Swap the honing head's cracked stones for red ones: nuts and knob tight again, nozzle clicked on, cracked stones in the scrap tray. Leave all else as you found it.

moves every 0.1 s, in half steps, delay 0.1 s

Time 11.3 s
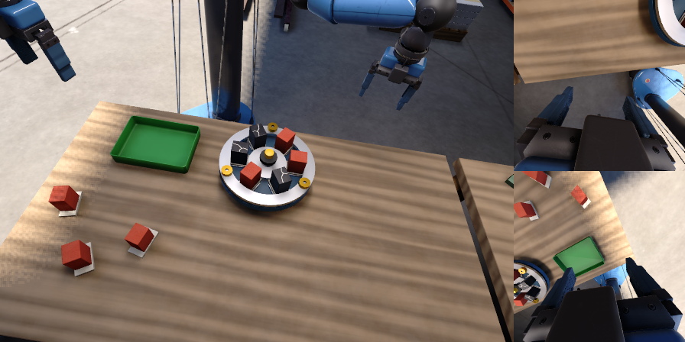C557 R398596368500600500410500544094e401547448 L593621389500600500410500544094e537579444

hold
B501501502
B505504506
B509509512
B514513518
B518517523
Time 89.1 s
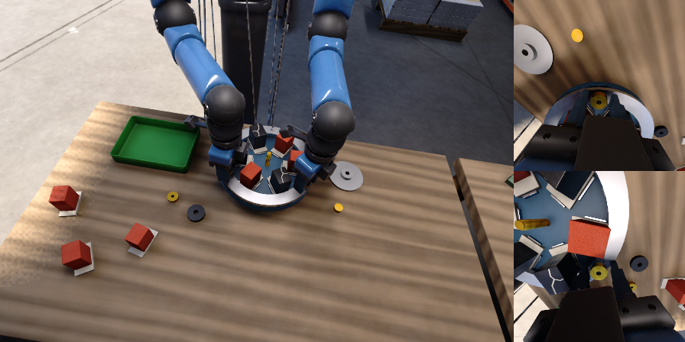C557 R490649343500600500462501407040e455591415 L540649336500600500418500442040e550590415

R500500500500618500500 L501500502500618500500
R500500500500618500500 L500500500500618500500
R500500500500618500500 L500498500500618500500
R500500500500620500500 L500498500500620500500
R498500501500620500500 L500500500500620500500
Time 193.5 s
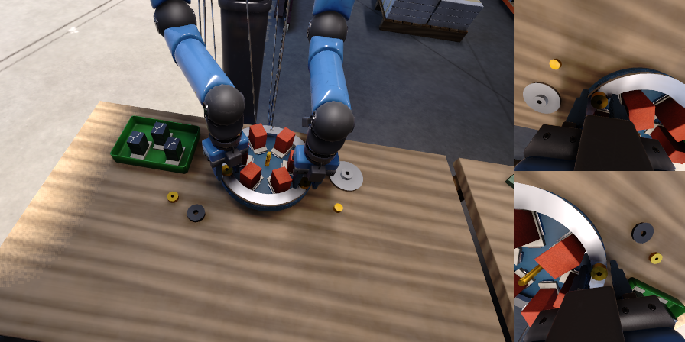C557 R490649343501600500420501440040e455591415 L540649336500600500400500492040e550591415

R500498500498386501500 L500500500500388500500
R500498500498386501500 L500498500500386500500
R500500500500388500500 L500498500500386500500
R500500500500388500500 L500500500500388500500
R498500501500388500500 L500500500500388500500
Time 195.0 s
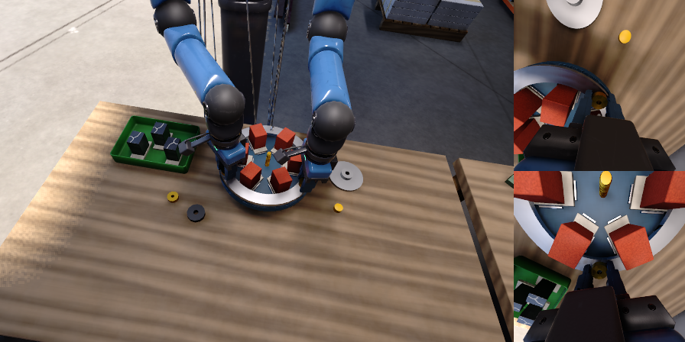C557 R489649343500600500550500413028e455591415 L540649336500600500495500400028e550591415

R501500497500616500500 L500498500500612500500
R501500497500616500500 L500498500500614500500
R501500497500616500500 L500498500500614500500
R503500496500614500500 L500498500500614500500
R502500495500614500500 L500498500500614500500
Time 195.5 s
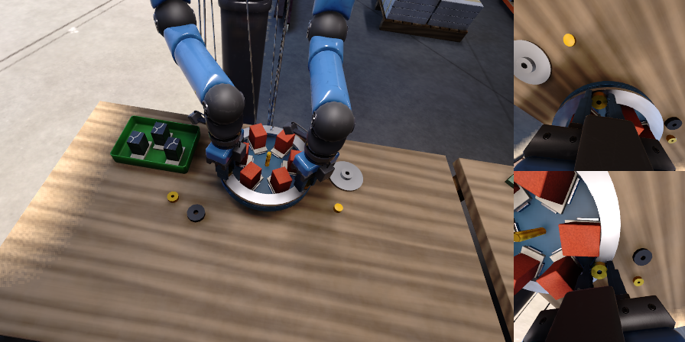C557 R489649343500600500448500415028e455591415 L540649336500600500410500456028e550591415

R502500495500616500500 L501498502500612500500
R502500495498616501500 L501498502500612500500
R500500496498616501500 L501498502500614500500
R499500494498616501500 L501500502500614500500
R499500494498614501500 L503500501499612498500
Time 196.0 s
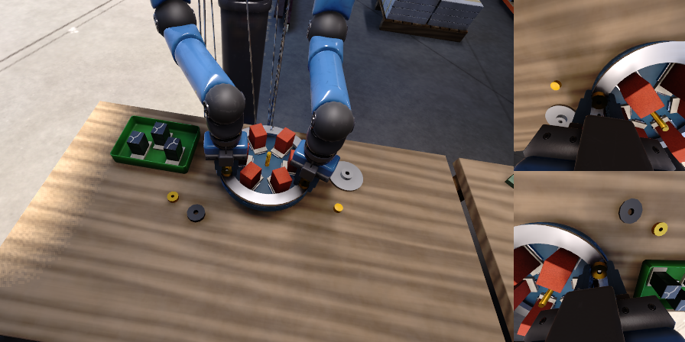C557 R490649343500600500400500505028e455591415 L540649336500600500419500558028e550591415

R499500494498614501500 L503500501499612498500
R499500494498616501500 L503500501499614498500
R497500495498616501500 L503500501499614498500
R497500495499616503500 L502500499499612498500
R497500495501616502500 L502500499499612498500
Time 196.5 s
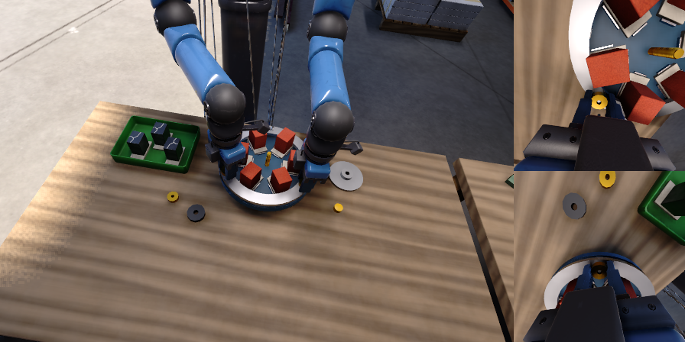C557 R490649343500600500456500590028e455591415 L540649336500600500512500599028e550591415

R497500495500616500500 L502500499499614498500
R498500496500614500500 L502500499500614500500
R496500497500614500500 L502500499500612500500
R496500497500608500512 L502500499500604500512
R496500497500568500500 L502500499500566500500
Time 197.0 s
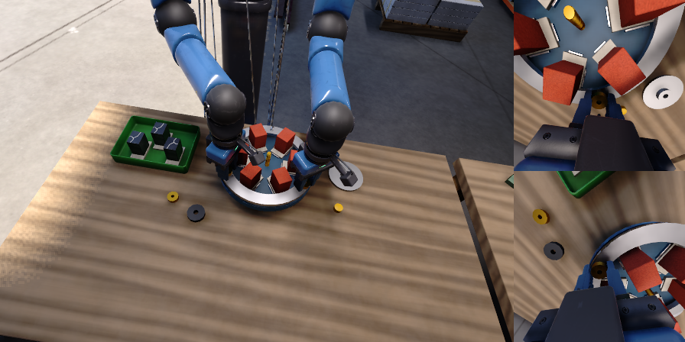C557 R490649343500600500557500582028e455591415 L540649336500600500592500538028e550591415

R497500499500526500500 L502500499498524501500
hold
R499500498
hold
hold
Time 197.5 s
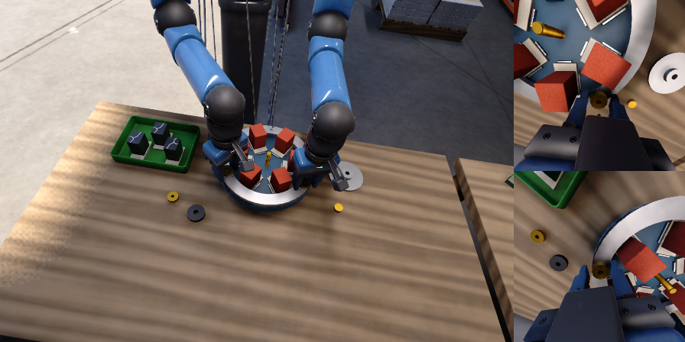C557 R489649343500600500573500569040e455591415 L540649336499600500598501519040e550591416

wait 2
R499500503500452500500 L500498500502452499500
R499500503501404502500 L500498500502404499500
R500500500501386502500 L500498500501386497500
R500500500500384500500 L501500502500384500500
R500500500500384500500 L500500500500384500500
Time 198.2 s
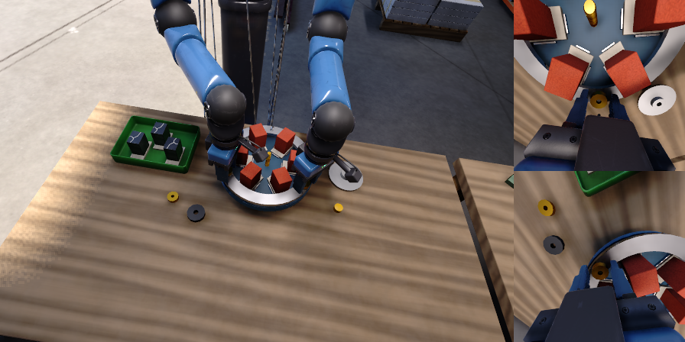C557 R490649343499600500524500597040e455591415 L540649336500600500572499569040e550591415

R500498500500386500500 L500498500500386500500
R500498500500384500500 L498498501500384500500
R498500501500384500500 L498500501500384500500
R500500500500384500500 L500500500500384500500
R500500500500386500500 L500500500500386500500
